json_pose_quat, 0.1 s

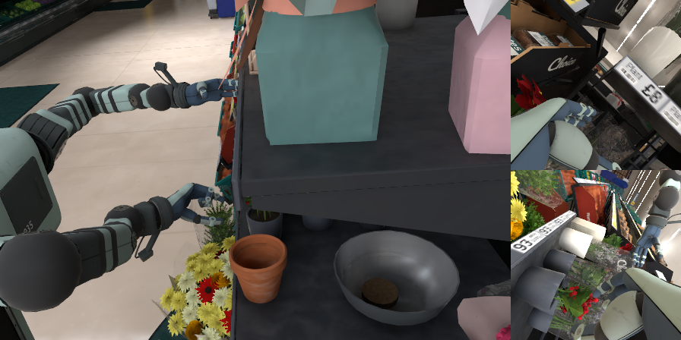R 473 34 131, 91 8 -40, 3 96 26, 29, tips 12 11 104, 12 68 105, 5 37 62, -8 34 55. L 490 269 304, 52 -84 14, -85 -52 -2, 81, tips 13 10 103, 18 -89 104, 3 -89 105, -11 -90 102. Camera 578 -722 648, -3 87 -49, 100 -1 -7
{"right": {"position": [0.473, 0.034, 0.131], "rotation": [0.538, 0.085, 0.832, 0.104], "gripper": 0.029, "thumb": [0.012, 0.011, 0.104], "index": [0.012, 0.068, 0.105], "middle": [0.005, 0.037, 0.062], "ring": [-0.008, 0.034, 0.055]}, "left": {"position": [0.490, 0.269, 0.304], "rotation": [0.362, 0.569, -0.327, 0.662], "gripper": 0.081, "thumb": [0.013, 0.010, 0.103], "index": [0.018, -0.089, 0.104], "middle": [0.003, -0.089, 0.105], "ring": [-0.011, -0.090, 0.102]}}

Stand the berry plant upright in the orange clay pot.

{"right": {"position": [0.475, 0.050, 0.110], "rotation": [0.572, 0.017, 0.815, 0.095], "thumb": [0.013, 0.011, 0.104]}, "left": {"position": [0.489, 0.269, 0.305], "rotation": [0.363, 0.568, -0.327, 0.662]}}
